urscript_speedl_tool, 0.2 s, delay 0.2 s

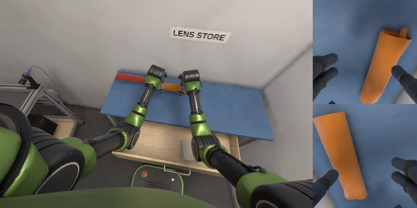R 169 722 559, -13 98 13, -28 9 -96, 76, tips 0 -47 146, 12 46 146, -12 46 147. L 46 723 578, 17 98 8, 4 -9 100, 77, tips 0 48 146, 12 -46 147, -12 -47 147. Base. Camera 1670, 0 86 51, 100 0 0

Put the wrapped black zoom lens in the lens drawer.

speedl(in_tool([0.010, 0.000, -0.002, 0.00, 0.00, 0.00]), a=5) # right
rq_move(100) # right
set_thumb([0.000, 0.000, 0.000]) # right
set_index([0.000, 0.000, 0.000]) # right
set_middle([0.000, 0.000, 0.000]) # right
speedl(in_tool([-0.010, -0.002, 0.000, 0.00, 0.00, 0.00]), a=5) # left
rq_move(98) # left
set_thumb([0.000, 0.000, 0.000]) # left
set_index([0.000, 0.000, 0.000]) # left
set_middle([0.000, 0.000, 0.000]) # left
set_base([-0.001, -0.005, 0.00])
